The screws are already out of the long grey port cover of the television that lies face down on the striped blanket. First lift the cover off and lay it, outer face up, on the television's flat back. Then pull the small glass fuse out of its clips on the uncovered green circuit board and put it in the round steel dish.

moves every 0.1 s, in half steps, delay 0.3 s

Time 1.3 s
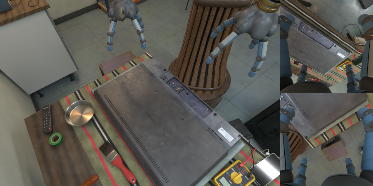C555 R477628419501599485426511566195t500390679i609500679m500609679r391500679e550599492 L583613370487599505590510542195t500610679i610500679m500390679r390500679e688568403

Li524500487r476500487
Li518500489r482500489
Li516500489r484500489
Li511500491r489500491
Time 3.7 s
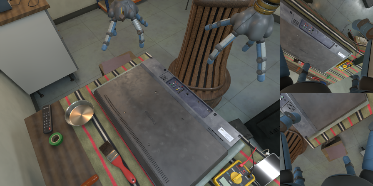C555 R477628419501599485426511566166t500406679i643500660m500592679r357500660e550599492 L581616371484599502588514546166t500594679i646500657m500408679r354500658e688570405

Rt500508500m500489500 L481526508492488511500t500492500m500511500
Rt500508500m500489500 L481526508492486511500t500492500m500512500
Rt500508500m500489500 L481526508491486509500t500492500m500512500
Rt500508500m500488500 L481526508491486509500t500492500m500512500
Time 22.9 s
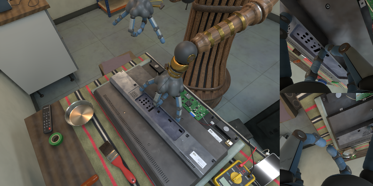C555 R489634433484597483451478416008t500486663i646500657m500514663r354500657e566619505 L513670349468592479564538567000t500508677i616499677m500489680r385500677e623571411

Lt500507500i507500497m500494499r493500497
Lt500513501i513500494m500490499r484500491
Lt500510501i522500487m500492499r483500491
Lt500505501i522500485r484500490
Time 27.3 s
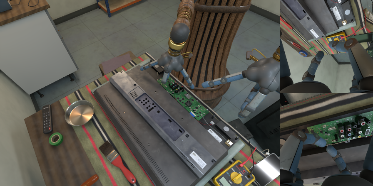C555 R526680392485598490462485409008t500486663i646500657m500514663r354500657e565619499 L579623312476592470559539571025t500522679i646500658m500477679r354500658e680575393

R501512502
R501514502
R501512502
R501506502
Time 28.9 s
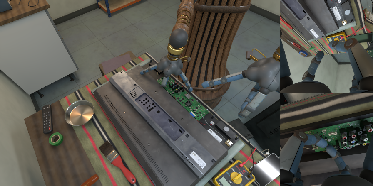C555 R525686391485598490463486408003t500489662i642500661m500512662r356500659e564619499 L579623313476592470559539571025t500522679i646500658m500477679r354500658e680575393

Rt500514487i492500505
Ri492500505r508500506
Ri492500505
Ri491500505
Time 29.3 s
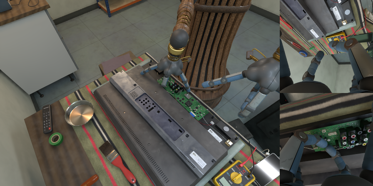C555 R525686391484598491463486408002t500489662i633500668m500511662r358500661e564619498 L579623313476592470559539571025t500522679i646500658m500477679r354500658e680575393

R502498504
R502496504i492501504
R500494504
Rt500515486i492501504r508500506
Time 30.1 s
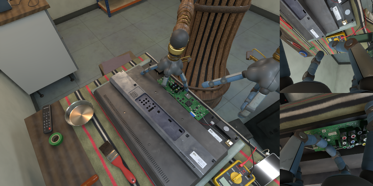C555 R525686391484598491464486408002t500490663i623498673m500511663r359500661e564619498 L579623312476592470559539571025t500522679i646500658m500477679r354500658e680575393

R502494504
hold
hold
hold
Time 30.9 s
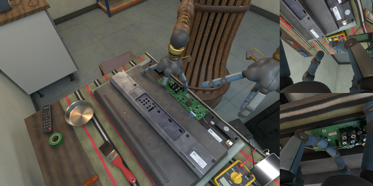C555 R526685391484598491464486408001t500490663i621498674m500512663r360500662e565619499 L579623313476592470559539571025t500522679i646500658m500477679r354500658e680575393

hold
hold
Rt500513487i495502502r508500506
hold
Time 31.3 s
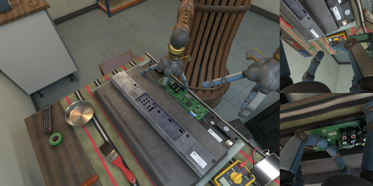C555 R526685391484598491464486408001t500491662i621498675m500512664r361500663e564619498 L579623313476592470559539571025t500522679i646500658m500477679r354500658e680575393

hold
hold
hold
hold
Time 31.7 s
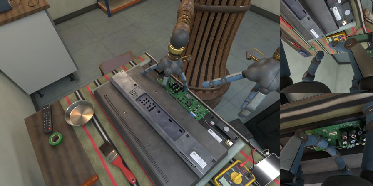C555 R526685391484598491464486408001t500491661i620498675m500512664r362501664e565619499 L579623313476592470559539571025t500522679i646500658m500477679r354500658e680575393

hold
Rt500512488m500477478r508499506
hold
hold
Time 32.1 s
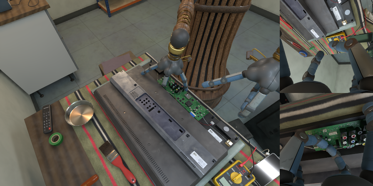C555 R526685391484598491464486408001t500491661i620498675m500512664r362501664e565619499 L579623313476592470559539571025t500522679i646500658m500477679r354500658e680575393

R501498502500500500500t500514488m500475478
hold
hold
Rm500475477r508500506 L501498502
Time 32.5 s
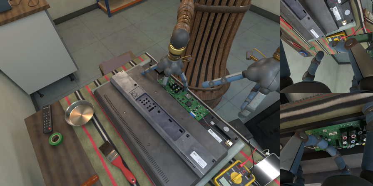C555 R526685391484598491464486408001t500491661i620498675m500512664r362500664e565619498 L579623313476592470559539571025t500522679i646500658m500477679r354500658e680575393

R501498502500500500500
hold
hold
hold
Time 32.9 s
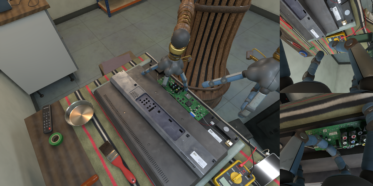C555 R526685391483598492465486408001t500491662i619498675m500512665r364500666e564619498 L579623313476592470559539571025t500522679i646500658m500477679r354500658e680575393

hold
Rt500508494i498501501m500485488r502500501
Rt500501499i499500500m500498499r501500500
Rt500499500i500501500m500501500r499500500
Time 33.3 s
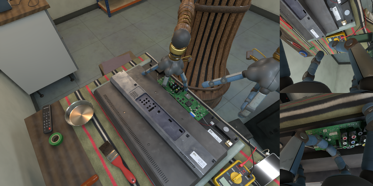C555 R526685391482598492465486407001t500492662i619498675m500512665r365500667e564619498 L579623313476592470559539571025t500522679i646500658m500477679r354500658e680575393

Rt500498500i500500501m500502500
Rt500497500i500500501m500503500
Rt500496500i499500500m500504500r499500500
Ri501500499r497500498
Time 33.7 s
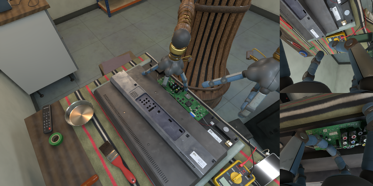C555 R526685391482598492465486407001t500491662i619498675m501512665r366500667e564619498 L579623313476592470559539571025t500522679i646500658m500477679r354500658e680575393

Ri501500499r498500499
Ri500501500r503500502
Ri499500500r503500502
R501492502498502496500
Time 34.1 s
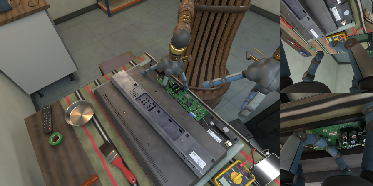C555 R526685391483598492465486407009t500487662i619498675m500516665r363500665e564619498 L579623313476592470559539571025t500522679i646500658m500477679r354500658e680575393

R499478503494508494500r499500499
R497468504494512494500
R497470504495514496500i501501500r501500501
R496480502494518497500i514501493m500499499r496500497
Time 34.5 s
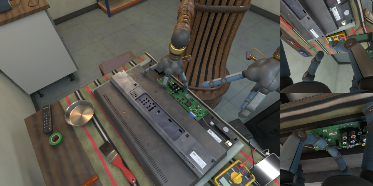C555 R526684391484598491464486408010t500487662i620498675m500517665r364500666e564619498 L579623313476592470559539571025t500522679i646500658m500477679r354500658e680575393

R497490504492524493500t500499501i518502489r494500495
R497494504489528492500i519502488m500499498r492500494
R497496504489532492500i514501490r494500495
R500498504489532492500i509500493r496500497
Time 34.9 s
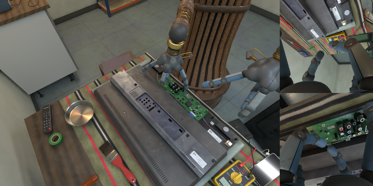C555 R525679392486598489454484413010t500487662i623498673m500516665r363500665e565619499 L579623313476592470559539571025t500522679i646500658m500477679r354500658e680575393

R498498505490528494500t500499500m500499500
R497496504490524494500i502500498r499500499
R499496503493516495500r498500498
R502498504496510497500i503500497
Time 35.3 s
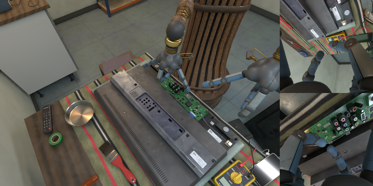C555 R525678392489598484434481428009t500486662i644500660m500515663r355500659e566619502 L579623313476592470559539571025t500522679i646500658m500477679r354500658e680575393

hold
hold
Ri504500496r497500497
hold
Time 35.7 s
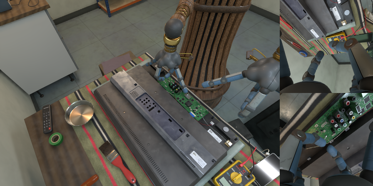C555 R524678392490598480424480439010t500485663i643500660m500515663r356500659e567619504 L579623313476592470559539571025t500522679i646500658m500477679r354500658e680575393

R501504502
R501516502
R503522501499498503500
R503520501
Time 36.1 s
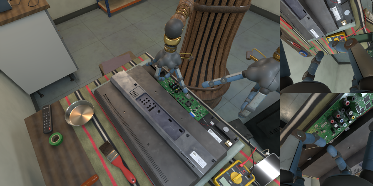C555 R524678392490597480423480439010t500485663i643500660m500515663r356500660e567619504 L579623313476592470559539571025t500522679i646500658m500477679r354500658e680575393

R501516502
R501512502
R501508502
hold
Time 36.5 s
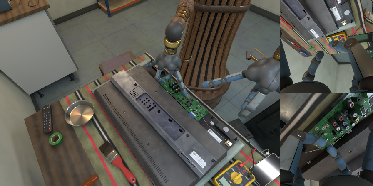C555 R524682392489597480424479438010t500485663i643500660m500515663r356500660e568619505 L579623313476592470559539571025t500522679i646500658m500477679r354500658e680575393

hold
hold
Rt500505500i503500498m500495500r498500498
hold
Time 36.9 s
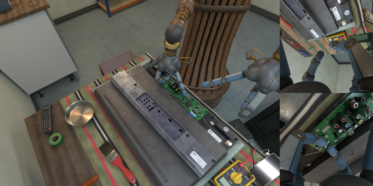C555 R524684392489597480424479438010t500485663i643500660m500515663r356500660e568619505 L579623313476592470559539571025t500522679i646500658m500477679r354500658e680575393

Rm500495500
Rt500500499m500499499
R500500500t500502498i499500501m500497497r498500498
Rt500504496i493500506m500494495r501500501
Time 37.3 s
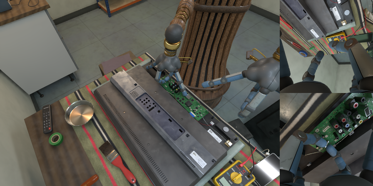C555 R524684392489597480424479438004t500488663i645500659m500512663r357500660e568619505 L579623313476592470559539571025t500522679i646500658m500477679r354500658e680575393

Rt500507495m500491493r505500504
Ri492500506r507500506
Ri492500506m500493495r508500506
Ri492500506r508500506
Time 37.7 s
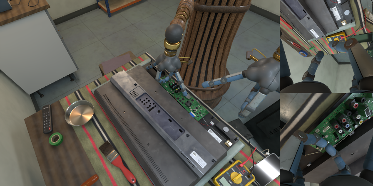C555 R524684392489597480424479438001t500488663i644500659m500509661r358500662e568619505 L579623313476592470559539571025t500522679i646500658m500477679r354500658e680575393

R500498500500500500500i492500505r508500505
R500496500i492500505
R500494500i492500505r505500503
R500492500i492500505r508500505
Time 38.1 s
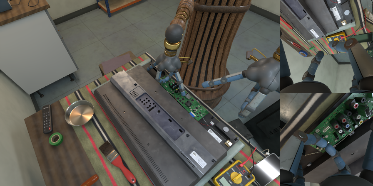C555 R524684392489597480424479438000t500488663i634500667m500508661r364500666e568619505 L579623313476592470559539571025t500522679i646500658m500477679r354500658e680575393

R500490500t500506496i491500505r508500505
R501490502r508500505
R499490503
R499484503i494500503m500493495r503500502
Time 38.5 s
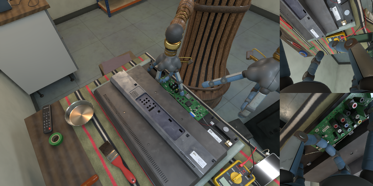C555 R524684392489597480424479438000t500490662i627500672m500508661r370500670e568619504 L579623312476592470559539571025t500522679i646500658m500477679r354500658e680575393

R501470502
R501462502
R501460502i496500502m500492495r499500499
R501468502
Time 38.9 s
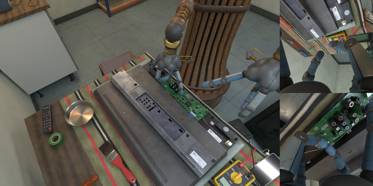C555 R524681392489597480424479438000t500490662i622500674m500508661r378500675e568619504 L579623312476592470559539571025t500522679i646500658m500477679r354500658e680575393

hold
Rt500506495r502500501
hold
hold
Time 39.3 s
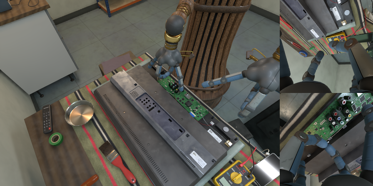C555 R524673392489597480424479438000t500490662i617500677m500508662r378500675e567619504 L579623313476592470559539571025t500522679i646500658m500477679r354500658e680575393

R495484498
R486468494
R471452488
R462442484
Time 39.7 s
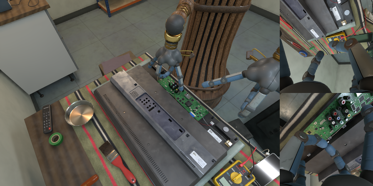C555 R524673392489597480424479438000t500490662i616500677m500508662r379500675e567619504 L579623313476592470559539571025t500522679i646500658m500477679r354500658e680575393

R453440480
R444442475
R433450472498500505500
R422458469498498513500
